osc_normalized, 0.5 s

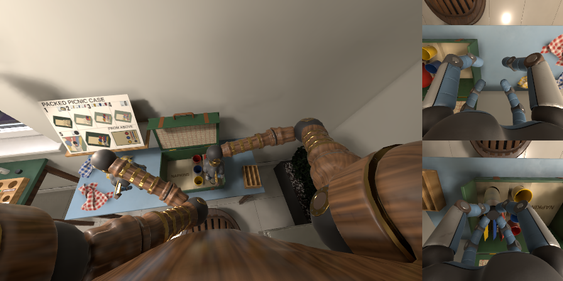R 413 -67 198, 0 0 -100, 70 71 0, 26, tips 0 -22 178, 23 0 178, 0 23 178, -23 0 178. L 389 375 298, 0 0 -100, -71 71 0, 65, tips 0 42 179, 42 0 179, 0 -42 179, -42 0 179. Base. Camera 105 -10 1084, 53 -7 -84, -13 -99 0

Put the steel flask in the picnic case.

[-0.004, 0.000, -0.043, 0.000, 0.000, 0.000, 0.89, 0.000, 0.000, 0.000, 0.000, 0.000, 0.000, 0.000, 0.000, 0.000, 0.000, 0.000, 0.000, 0.000, 0.000, 0.000, 0.000, 0.000, 0.000, 0.33, 0.000, 0.000, 0.000, 0.000, 0.000, 0.000, 0.000, 0.000, 0.000, 0.000, 0.000, 0.000, 0.000, 0.000, 0.000]
